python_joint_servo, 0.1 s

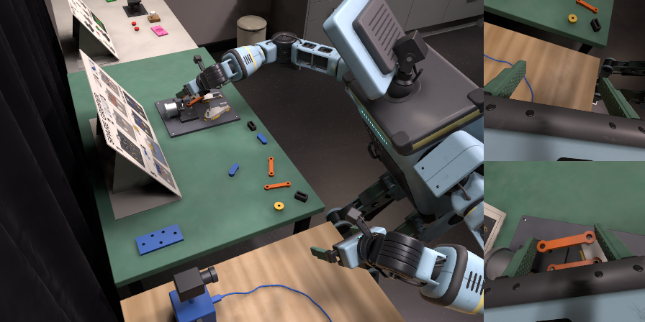R joints 116 56 -88 84 -142 83 87, 657 -531 69, 43 -63 -65, -83 -56 0, 87. L joints 65 88 -20 121 126 -71 136, 414 308 160, 18 -68 -71, -97 -26 0, 110. Torso joints 354. Base. Camera 767 759 938, -18 -69 -70, -97 24 1
right.servo_j([2.019, 0.986, -1.535, 1.459, -2.482, 1.447, 1.522])
right.gripper.move(0.087)
left.servo_j([1.143, 1.530, -0.346, 2.107, 2.207, -1.231, 2.373])
left.gripper.move(0.110)
torso.move(0.354)
base.move(0.000, 0.000, 0.000)

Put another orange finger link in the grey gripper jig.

right.servo_j([2.014, 0.985, -1.535, 1.458, -2.484, 1.443, 1.526])
right.gripper.move(0.077)
